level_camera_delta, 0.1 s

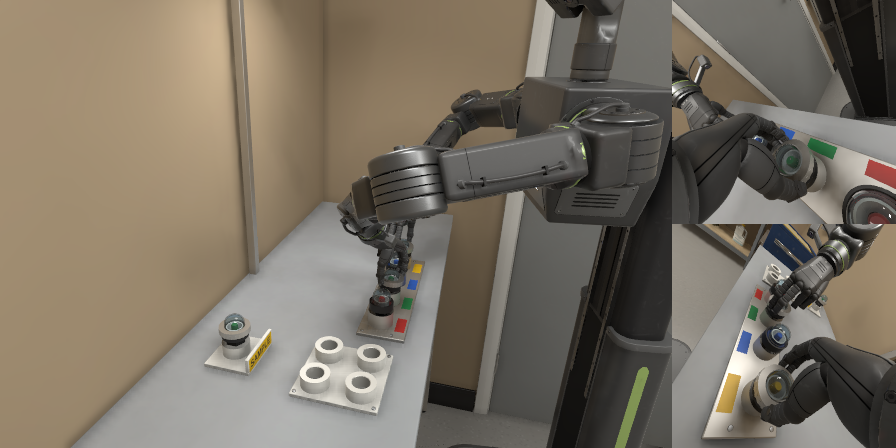R 173 475 1065, 2 100 1, -65 2 -76, 51, tips 12 6 104, 20 69 106, 6 69 105, -8 35 48, -18 34 43. L 126 476 896, -1 100 -1, -72 -1 -70, 51, tips 13 -7 104, 20 -71 106, 5 -70 105, -8 -35 48, -18 -34 44. Base. Camera 547, 0 37 93, 100 -1 0

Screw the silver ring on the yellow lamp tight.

R501505504500561502485t503518499i499494500m500494499r500500499l501499500 L497505499500560499485t501482498i499506499m500506499r499499499l500499499 B500500500
